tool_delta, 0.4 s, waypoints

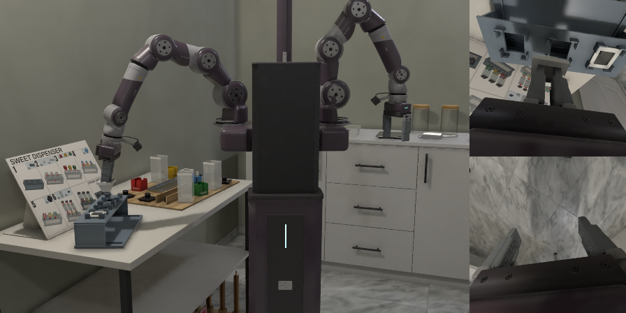R 587 293 1914, 0 100 0, -37 0 93, 94. L -444 409 1763, -20 98 2, -6 1 -100, 14. Base. Camera 592, 0 19 98, 100 1 0

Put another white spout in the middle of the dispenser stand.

R500500500500500500500 L506522533498500495508
